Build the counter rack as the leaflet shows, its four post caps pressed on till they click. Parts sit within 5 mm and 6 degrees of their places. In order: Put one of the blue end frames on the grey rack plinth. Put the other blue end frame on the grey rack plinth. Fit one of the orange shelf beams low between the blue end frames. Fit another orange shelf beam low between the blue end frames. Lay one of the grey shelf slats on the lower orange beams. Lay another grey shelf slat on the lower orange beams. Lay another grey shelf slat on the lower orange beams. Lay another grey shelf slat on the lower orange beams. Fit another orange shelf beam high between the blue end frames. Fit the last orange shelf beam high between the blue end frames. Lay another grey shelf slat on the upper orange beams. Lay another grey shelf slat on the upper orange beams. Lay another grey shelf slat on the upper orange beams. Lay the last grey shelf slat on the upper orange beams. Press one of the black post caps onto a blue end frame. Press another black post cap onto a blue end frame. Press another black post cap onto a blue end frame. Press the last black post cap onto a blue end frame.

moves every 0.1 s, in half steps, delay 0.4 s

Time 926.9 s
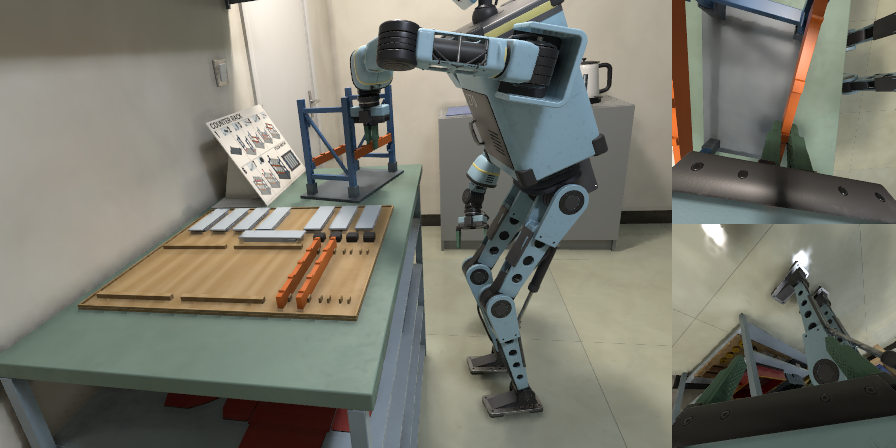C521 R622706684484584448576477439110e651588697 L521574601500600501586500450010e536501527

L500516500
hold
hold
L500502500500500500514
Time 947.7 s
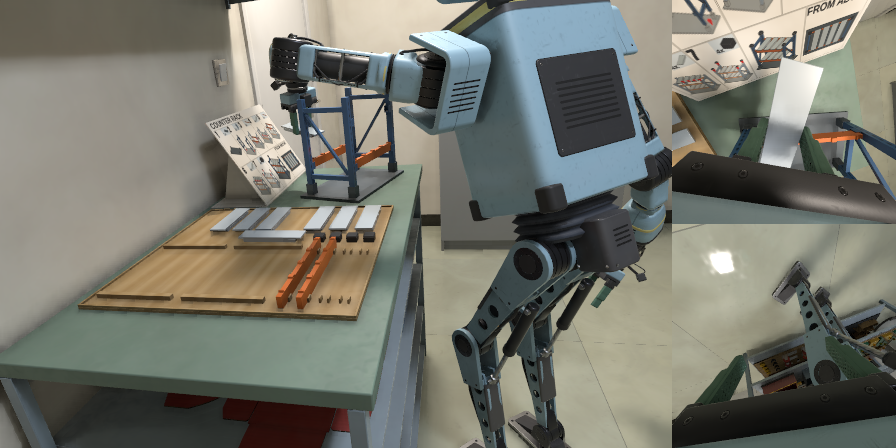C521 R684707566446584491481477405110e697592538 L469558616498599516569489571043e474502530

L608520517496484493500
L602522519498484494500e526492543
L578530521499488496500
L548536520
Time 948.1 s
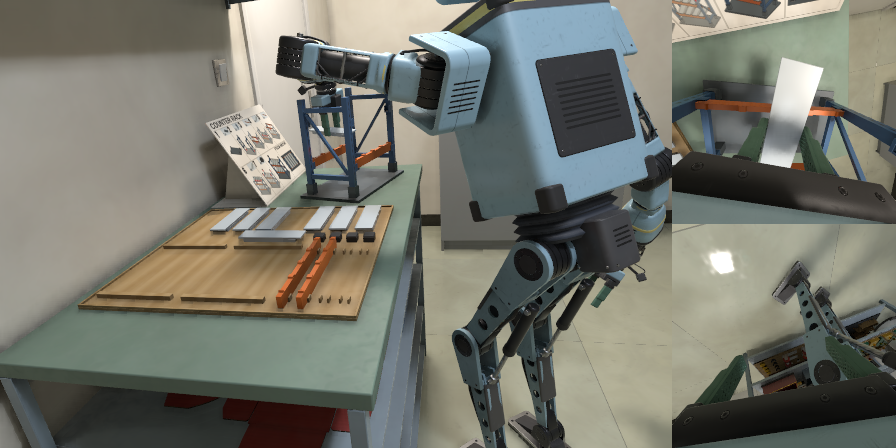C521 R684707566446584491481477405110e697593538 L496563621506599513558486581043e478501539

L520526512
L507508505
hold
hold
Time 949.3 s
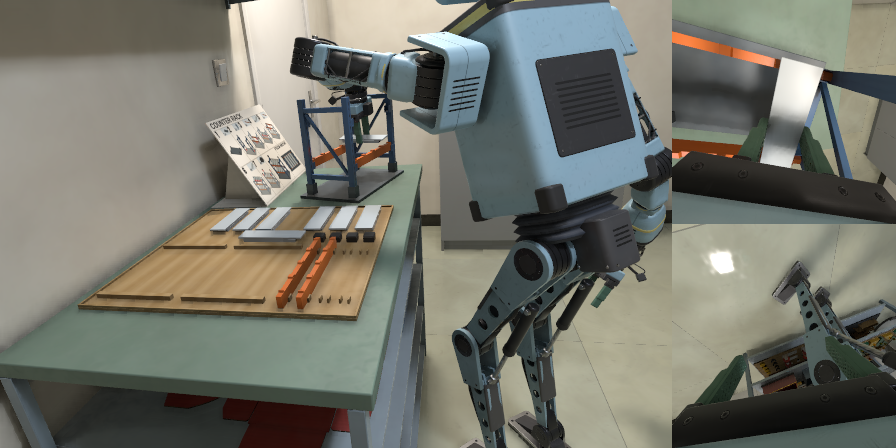C521 R684707566446584491481477405110e697593538 L515572628507599512550486585043e484503551

L500516500
L499514498
L499510498
hold
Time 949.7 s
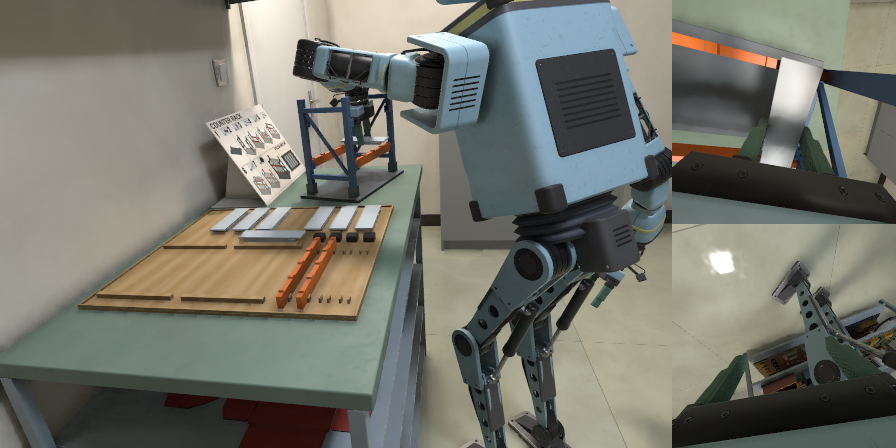C521 R684707566446584491481477405110e697593538 L516574630507599512550486585043e485504553

L500500500
hold
L500500500500498500510
L500500500502498499506
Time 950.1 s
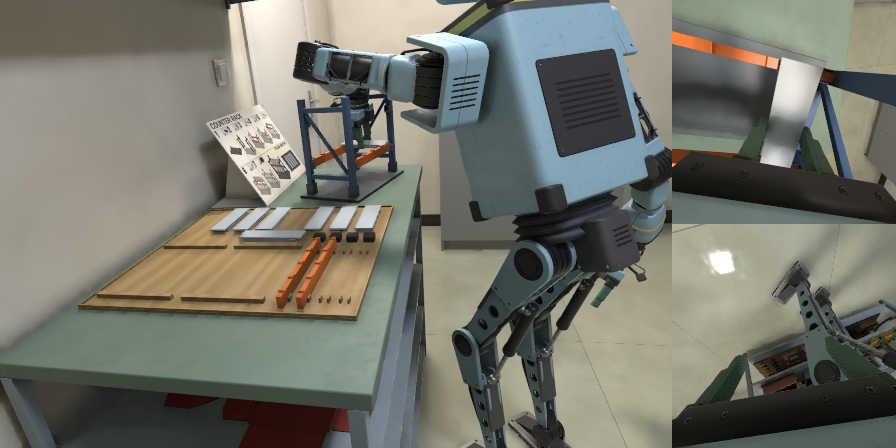C521 R684707566446584491481477405110e697593538 L516577630508599512550486585043e485506553

hold
hold
hold
hold
hold
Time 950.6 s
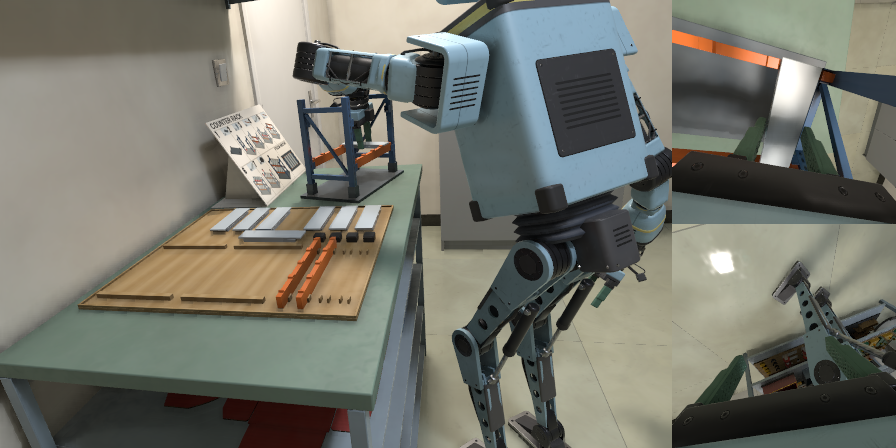C521 R684707566446584491481477405110e697593538 L516577630508599513550485586049e485506553

L499484498498502501500
L498466494
L494458490
L490462485
L489466481
L490472482
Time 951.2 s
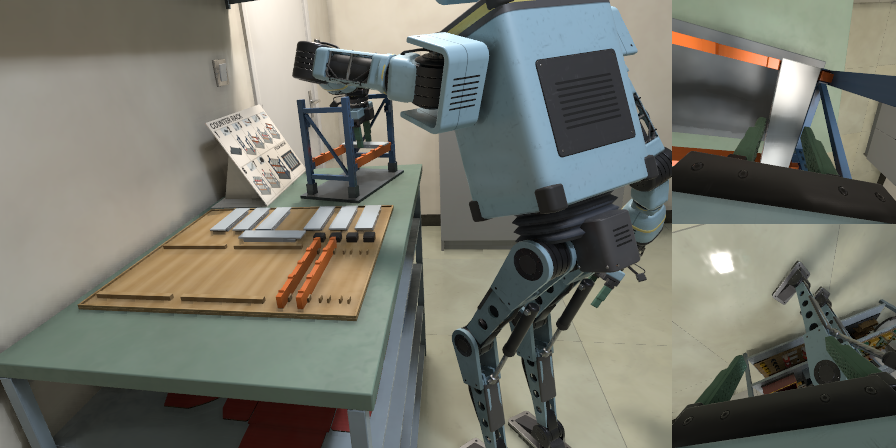C521 R684707566446584491481477405110e697593538 L515574629508599512550486585049e485504552

L494484490
hold
hold
hold
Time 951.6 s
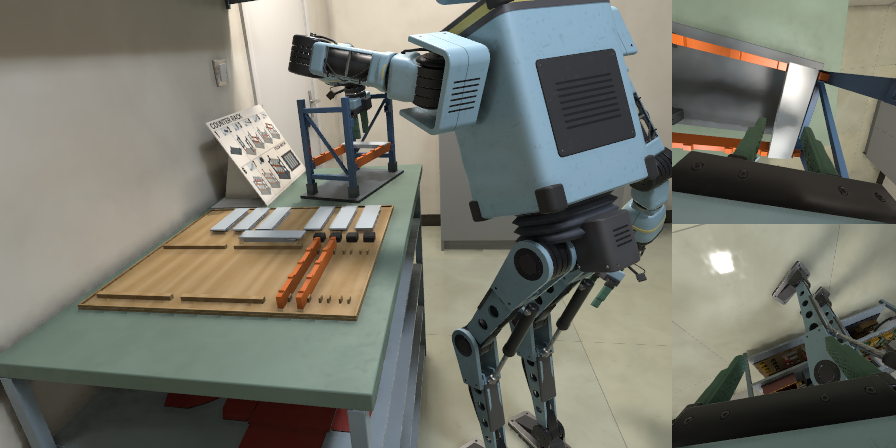C521 R684707566446584491481477405110e697593538 L513566626507599512550486585049e483501548

R498494504e496496501 L500502500e504492502
R497486505501500502500e494490502 L500504500e507488502
R495478507e494482499 Le508484501
R498472504e496474498 L500508500e511484501
R499466506502500499500e496470498 Le516480500
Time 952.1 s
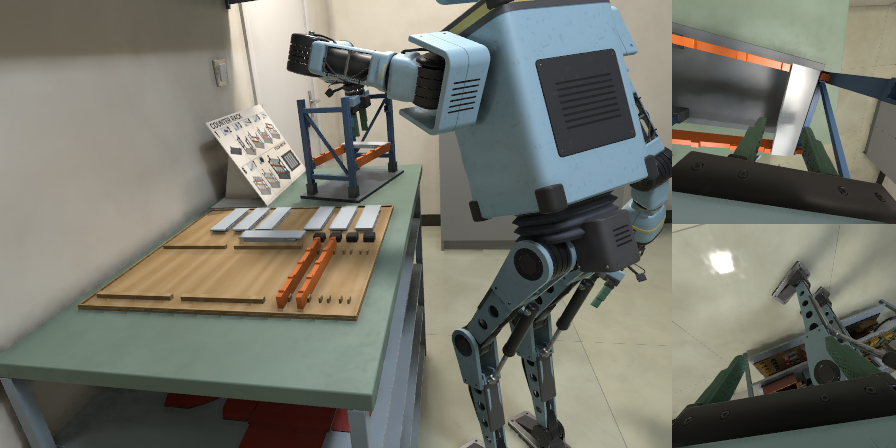C521 R684707566446584491481477405110e697593538 L513565625508599512550486585049e482500548

R498466504e497468497 L500502500e520478499
R499466498500500500500e501470494 Le523478499
R502468496e502472490 L502502499e523482499
R503472495e501478489 Le522484498
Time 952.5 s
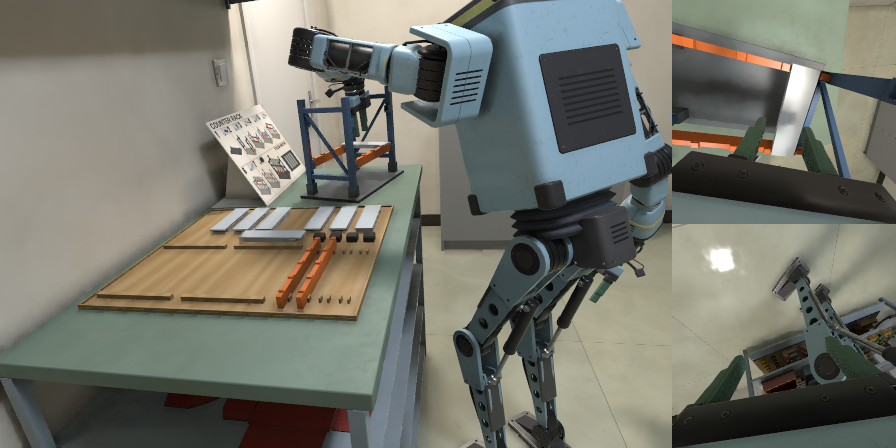C521 R683702567445583492481478404110e696589538 L513566625507599512550486585049e484497548

R505480491497500500500e501484489 L500498500e516490497
R505488488e501490489 Le510494497
R504496489499500498500
R502500496 L500498500
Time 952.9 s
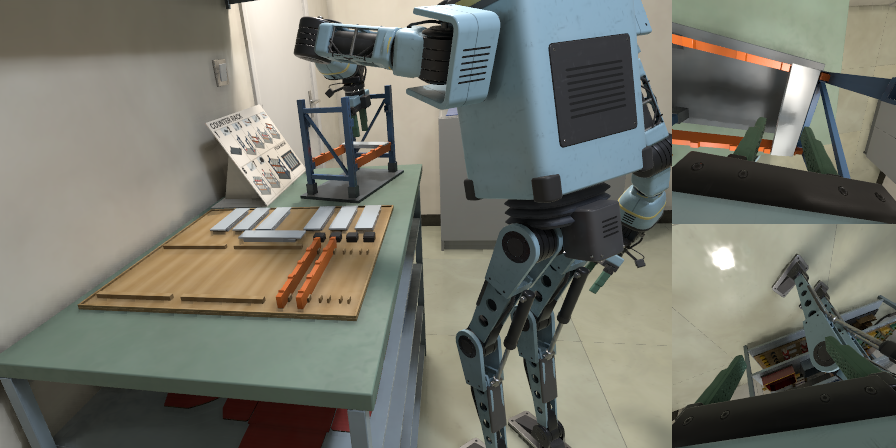C521 R683694568445584493481479404110e696581536 L513565625508599512550486585049e490491547

hold
hold
hold
L497466497501508502505
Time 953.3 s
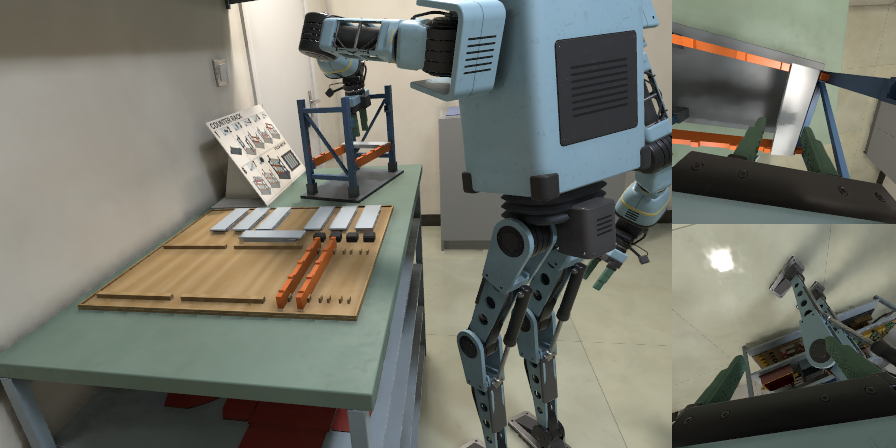C521 R684692565446584491480478405110e696580534 L513566625508599512550486585049e492491547

L492432494500516503500
L477408488500520503500
L462408480498522504500
L440420469499522506500
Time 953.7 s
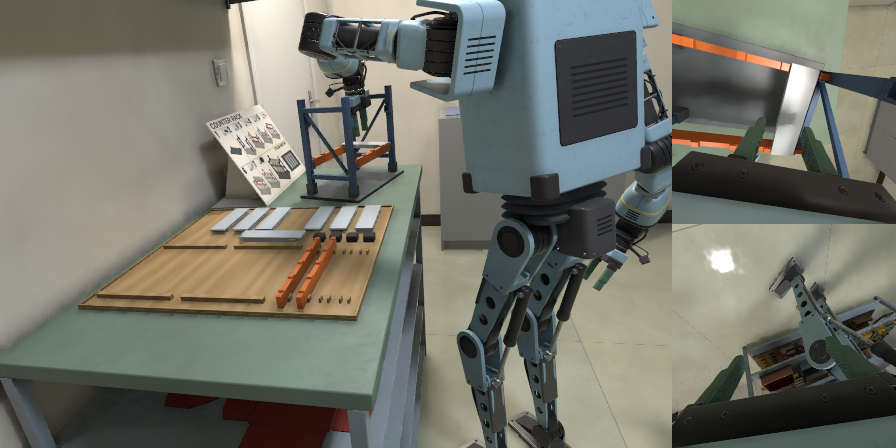C521 R684692566446584491480478405110e696580534 L513565625507599512551486585049e491490546

L421442459498524504500
L408468452500524503500
L402488451500524503500
L399506451498522504500e474508454
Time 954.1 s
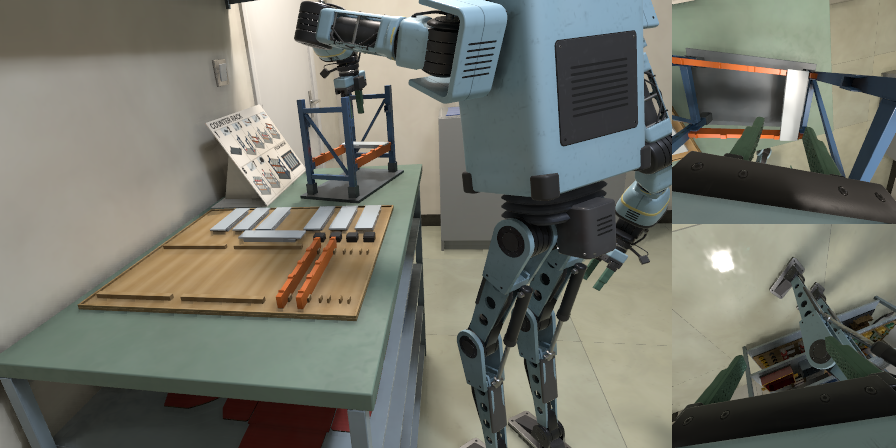C521 R684692566446584492480478405110e696580534 L508548623507599511562487577054e490483542

L401514450498522504500
L404516450498524504500
L402520449498524504500
L403520446500524503500
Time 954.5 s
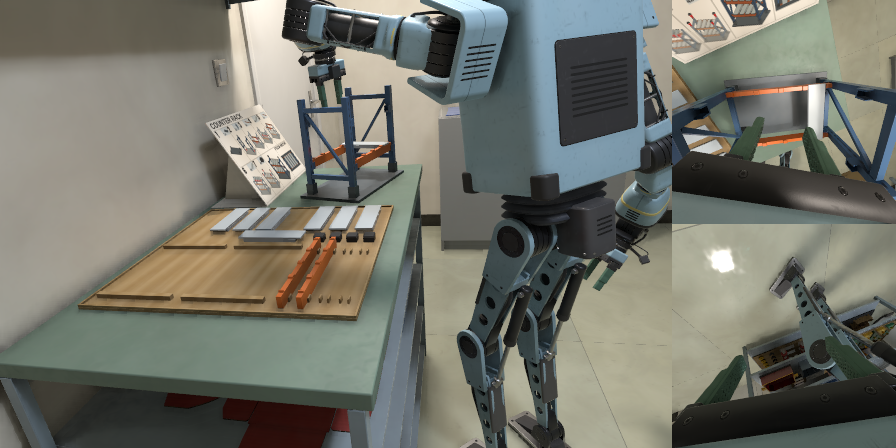C521 R684692566446584492480478405110e696580534 L487540611506599509577490563054e482483529

L406520443498524504500
L409520441498524504500
L412522435500524503500
L417524429500524503500e488512458
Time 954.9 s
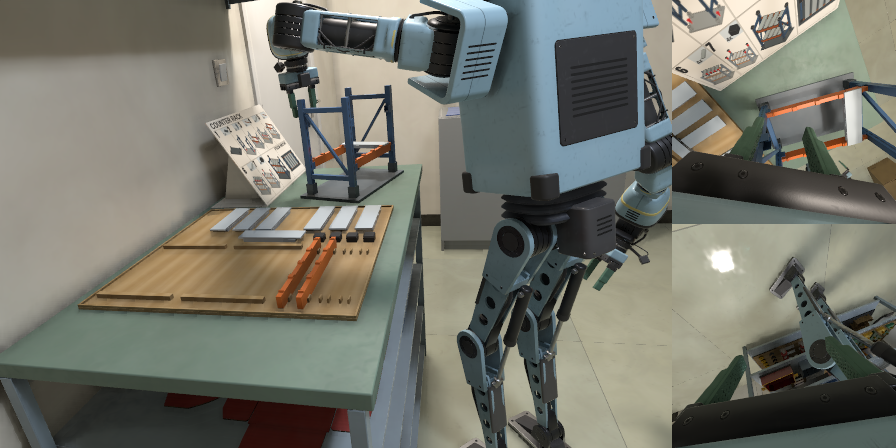C521 R684692566446584492480478405110e696580534 L468544601505600508586492551054e478486522

L422524425498524504500e489510459
L428524420498522504500e490512456
L432528416498522504500
L437528412500524503500
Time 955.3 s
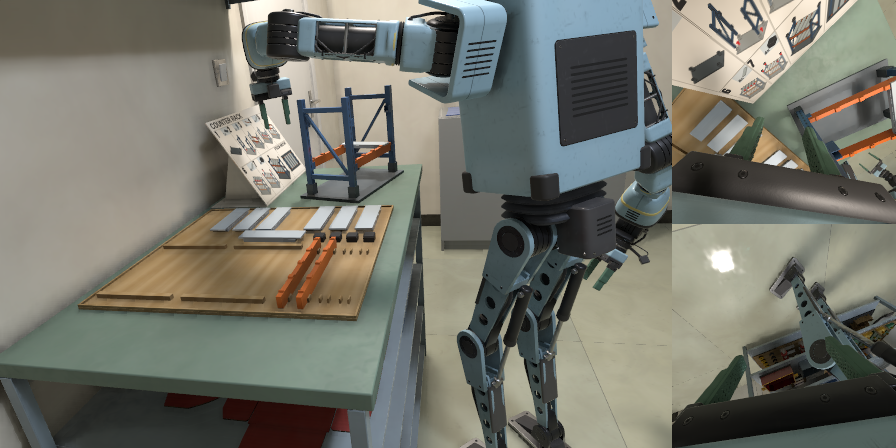C521 R684692566446584492480478405110e696580534 L448549588504600506594494534054e475491514

L443534410497524503500
L447544414497524503500
L452558420498524501500
L458572431498524501500
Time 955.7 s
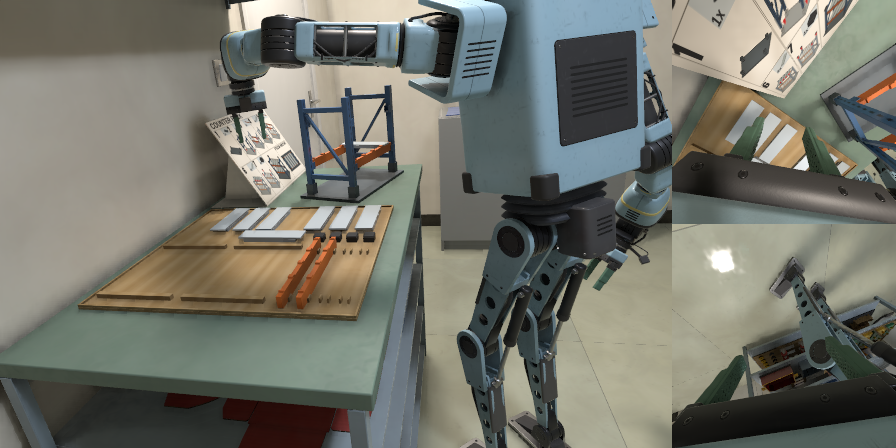C521 R684692566446584492480478404110e696580534 L432554570502600504598497517054e473493504

L467586444497524503500
L478598464498524504500
L486604480500522503500
L494592492498514501500
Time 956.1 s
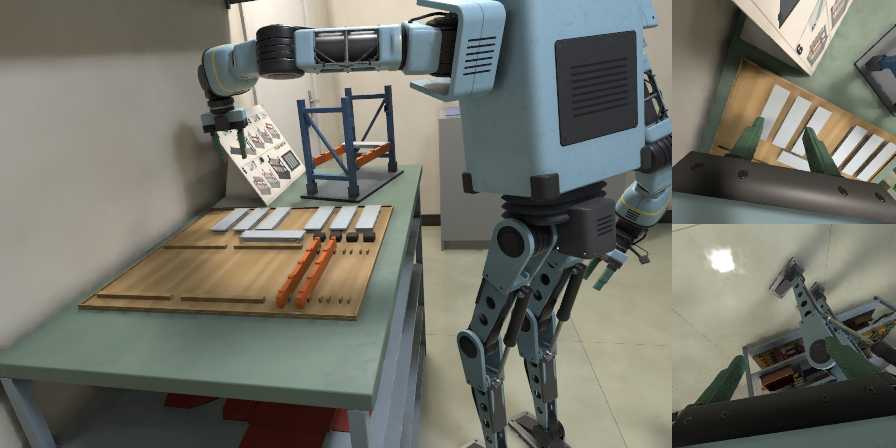C521 R684692566446584492480478404110e696580534 L419566549502600502600498497054e472500494

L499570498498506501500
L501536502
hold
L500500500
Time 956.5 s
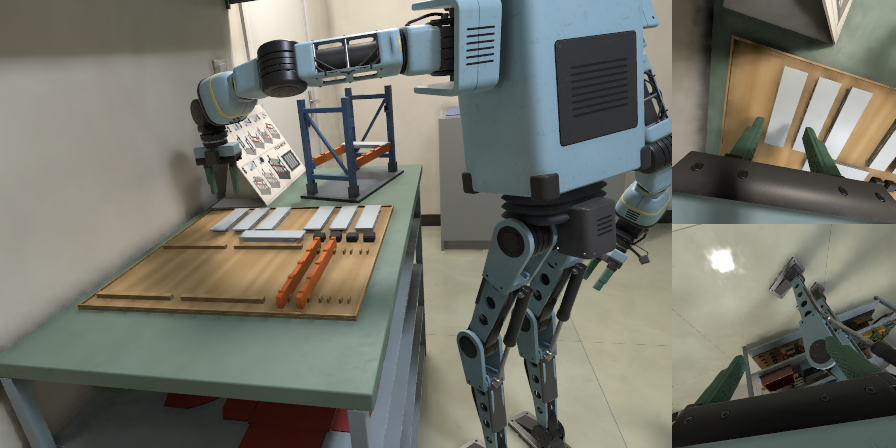C521 R684692566446584492480478404110e696580534 L415585542501600501598500481054e472507496

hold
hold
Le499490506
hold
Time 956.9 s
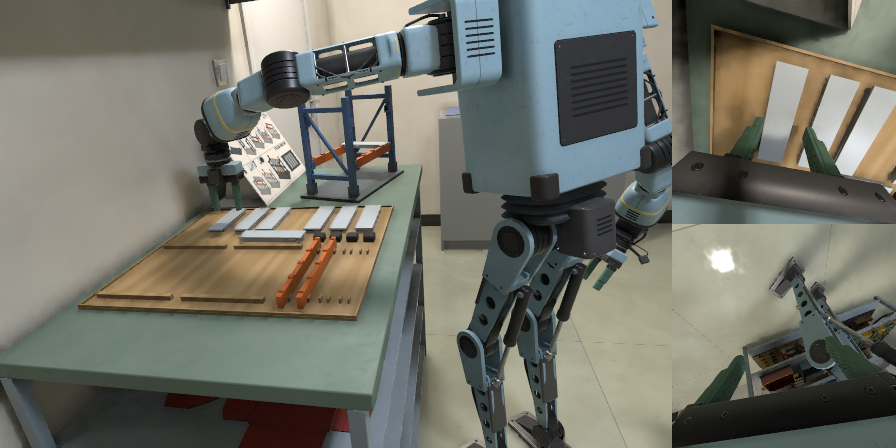C521 R684692566446584492480478404110e696580534 L415594542500600500598500478054e472511499

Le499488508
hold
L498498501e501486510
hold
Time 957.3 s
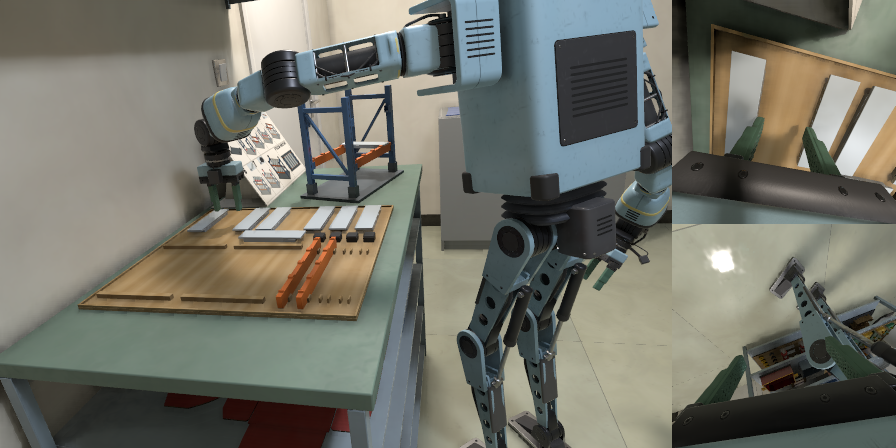C521 R684692566446584492480478404110e696580534 L415594542500600500598500479054e472510499

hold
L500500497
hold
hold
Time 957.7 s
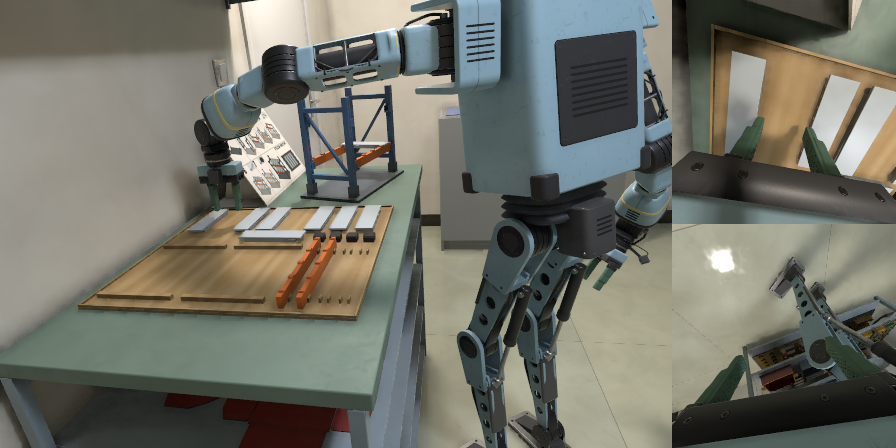C521 R684692566446584492480478404110e696580534 L415594542500600500598500479054e472508501

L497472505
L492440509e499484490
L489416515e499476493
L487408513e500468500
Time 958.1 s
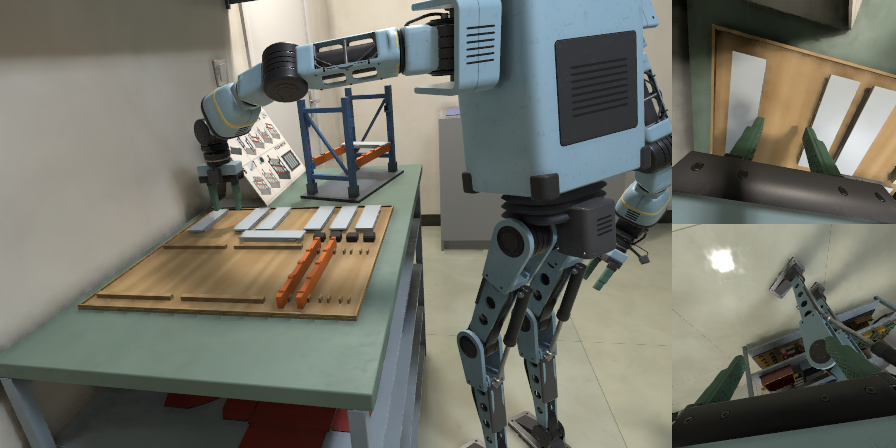C521 R684692566446584492480478404110e696580534 L415594542500600500598500479054e472508501

L486402517
L487402516
L490418513
L492440509
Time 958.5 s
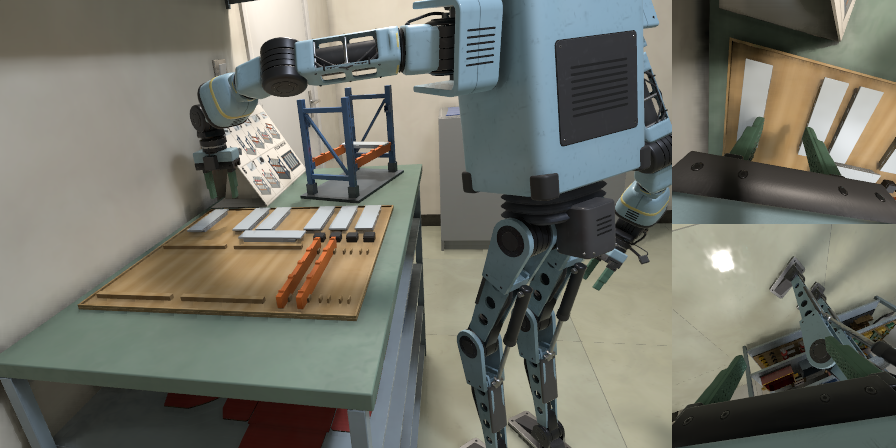C521 R684692566446584492480478404110e696580534 L413581544500600501598500479054e472502500

L495468507
hold
hold
hold
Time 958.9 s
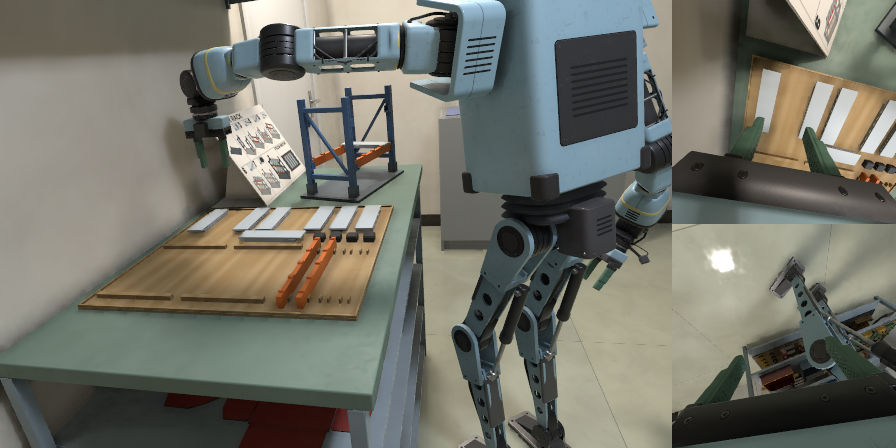C521 R684692566446584492480478404110e696580534 L411562547500600501598500479054e472496503

B497503500
B491509501
B484516502
R500498497500500500500 B481519502
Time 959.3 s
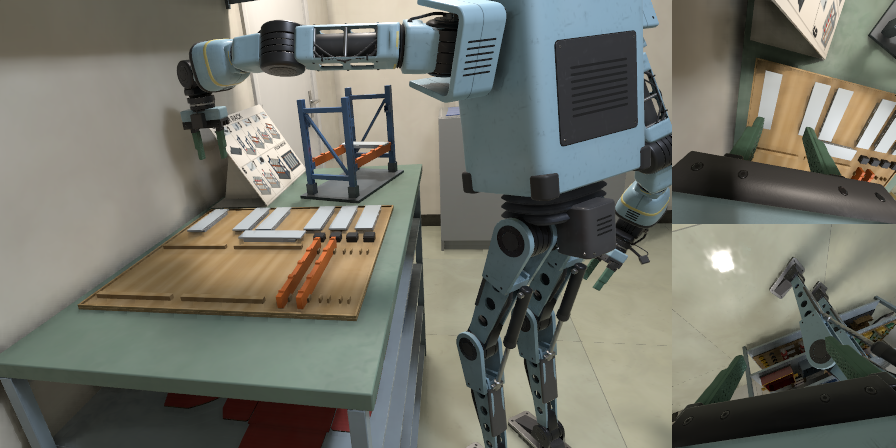C521 R684692566446584492480478404110e696580534 L410559547500600500598500479054e473496503

B484516502
B492508501
hold
R501502504 L503498510
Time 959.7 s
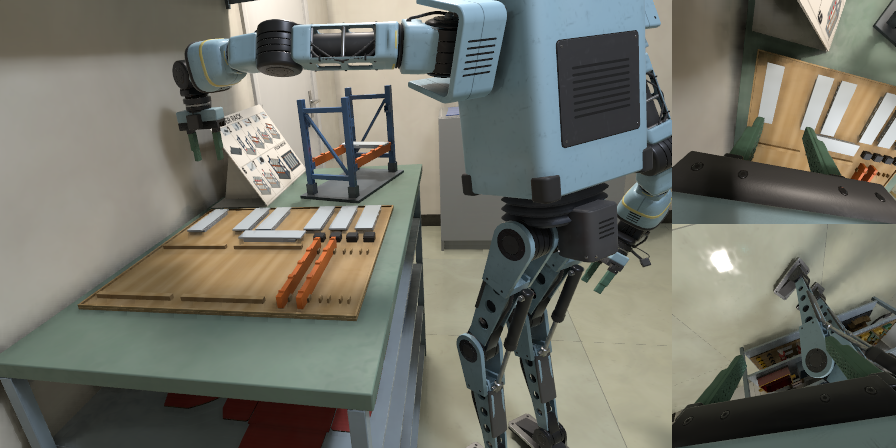C521 R682692560446584491481477404110e695580529 L408559541500600500598500479054e471496498

hold
hold
hold
hold
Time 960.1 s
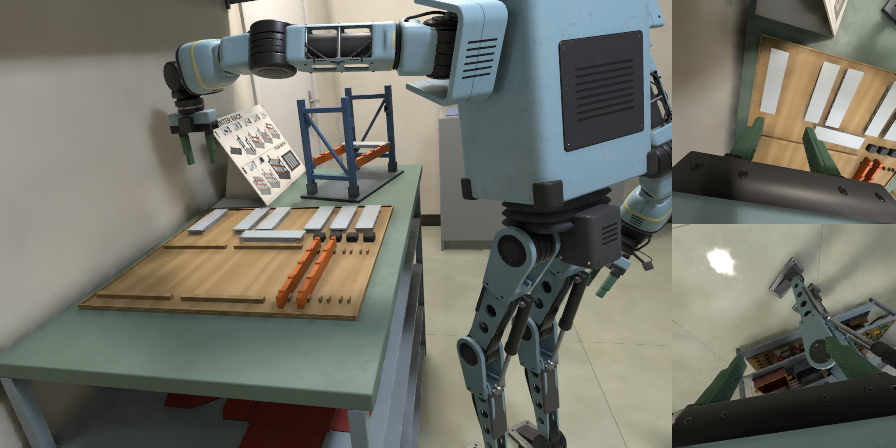C521 R681692556446584491481477404110e693580524 L407559536500600500598500479054e469496492

hold
hold
hold
hold
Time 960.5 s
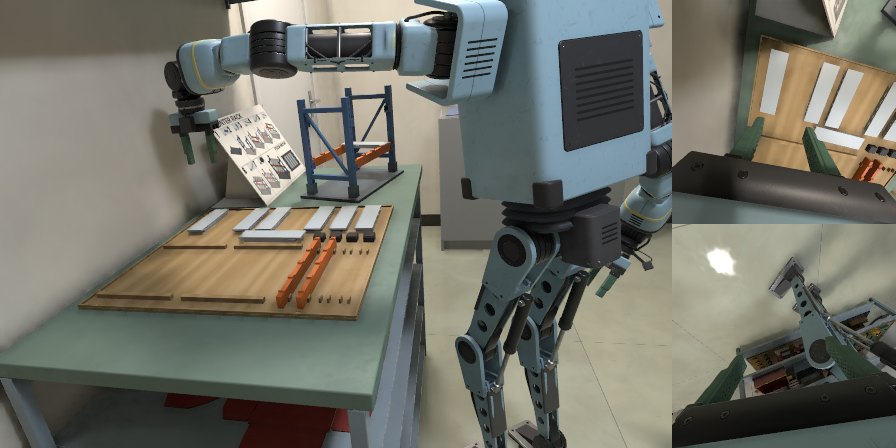C521 R680691556446584491481477404110e693580524 L407559536500600500598500479054e469496492

R502502496 L500496500
R503508495499500498500e498506501 Le495502491
R505514493e495512504 Le491506486
R504520492e494518505 L500500500e490512485
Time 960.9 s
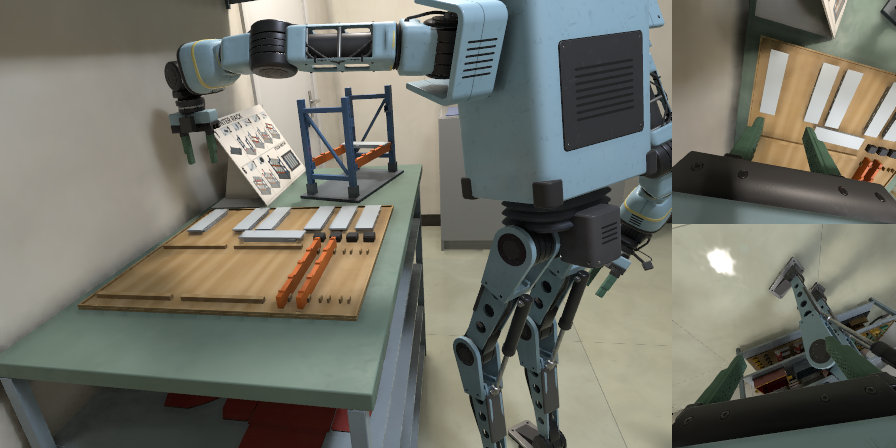C521 R680691556446584491481477404110e693580524 L407559536500600500598500479054e469496492

R499524498500500500500e492522506 Le490514482
R502530499e492528509 L500496500e490522482
R501534502e494534508 Le489528483
R500538503e492538506 Le491530486
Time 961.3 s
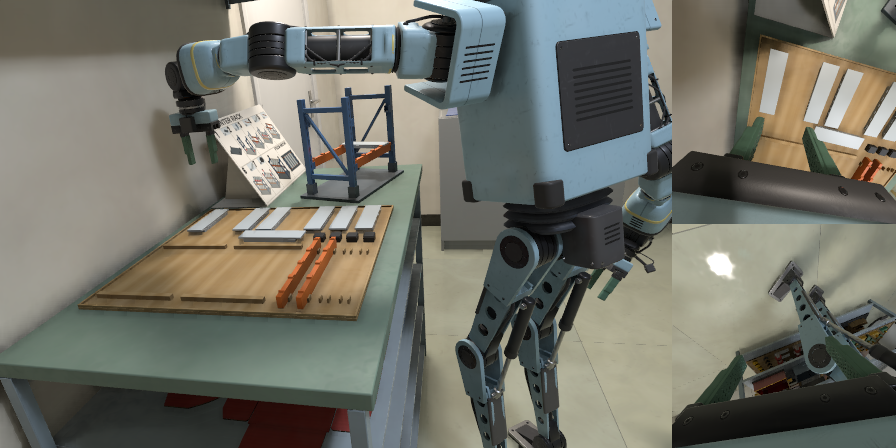C521 R681694554447584490481477405110e692582525 L407559536500600500598500479054e468497490

R497540503e493540504 L499498498e492536491
R497540505e494540505 Le494536492
R498540504e495542507 Le495536497
R497540505e494542505 Le497536500
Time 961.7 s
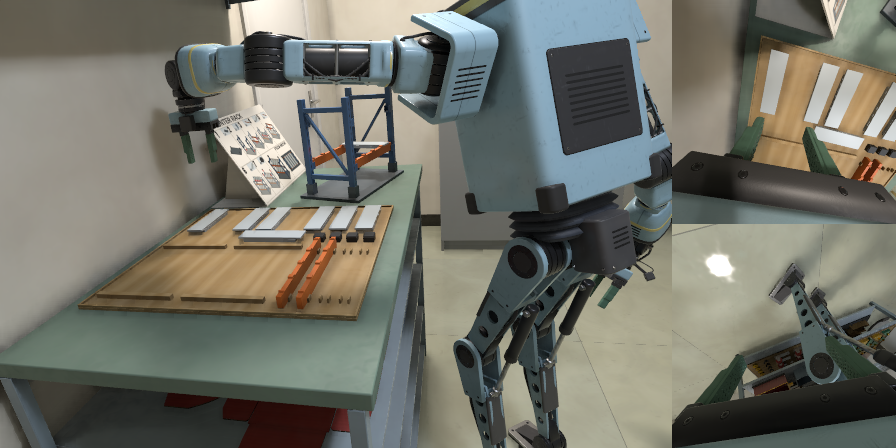C521 R682701553447584490481476405110e691586526 L407559536500600500598500479054e466501488

R497540505e495542504 L500500500e496534501
R498538504501500502500e496540501 Le497534503
R498534504e497538497 L502502499e498534504
R497532503e497534497 Le498530504
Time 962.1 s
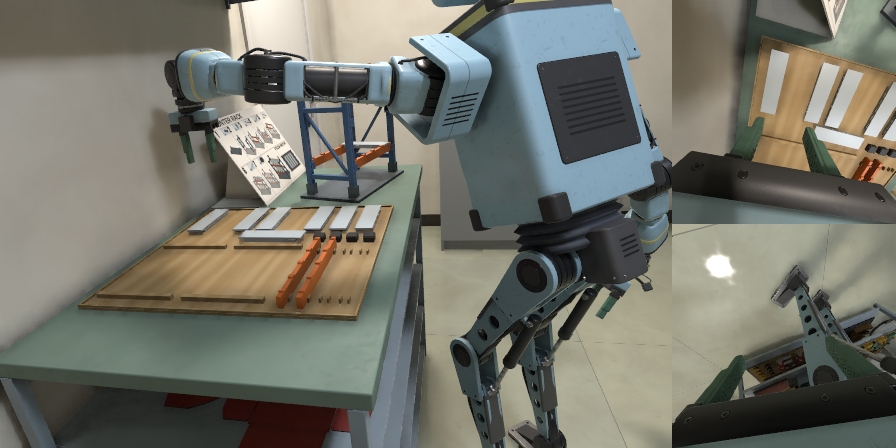C521 R681711554447584490481476405110e689598528 L406559536500600501598500479054e465511486

R498528504e498528501 Le498522507
R498522504e497522503 L498500501e499516506
R500516503e498516501 L498502501e499512506
R498510501 L500504500e498506504
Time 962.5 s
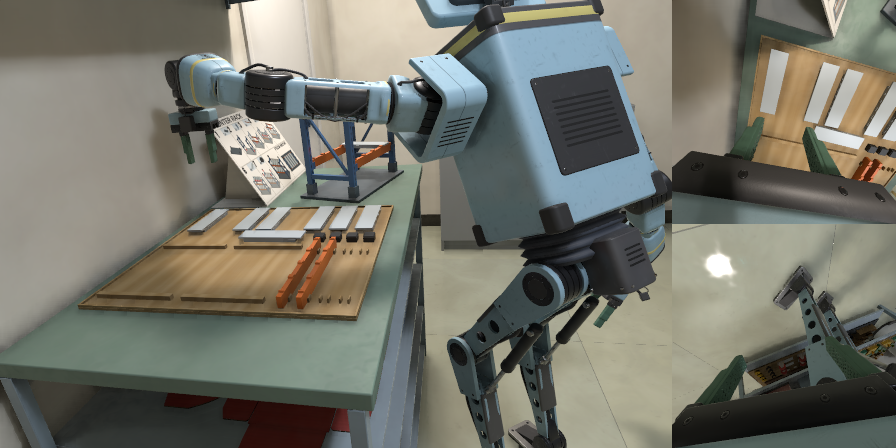C521 R681718555446584490481477405110e689604528 L407559536500600501598500479054e464517487

R500504503503500500500 Le500504500
hold
hold
hold
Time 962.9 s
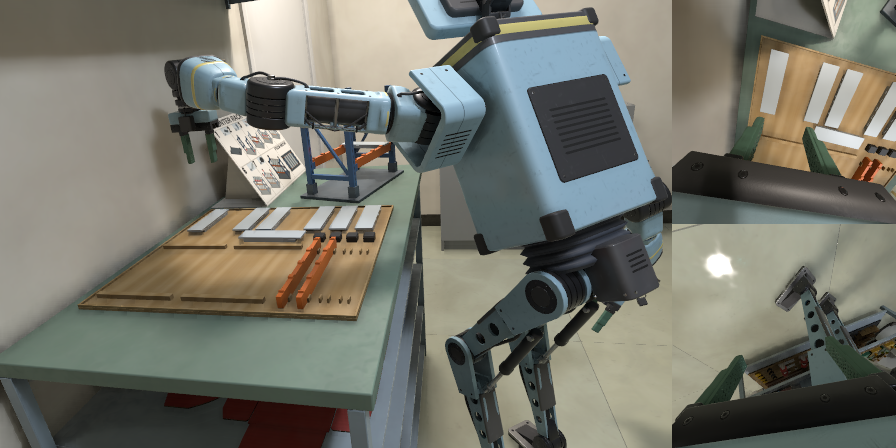C521 R680722556446584490481477405110e688610528 L407559536500600501598500479054e464521488

L494530508
L486560517
L478584524
L475596529500502500500
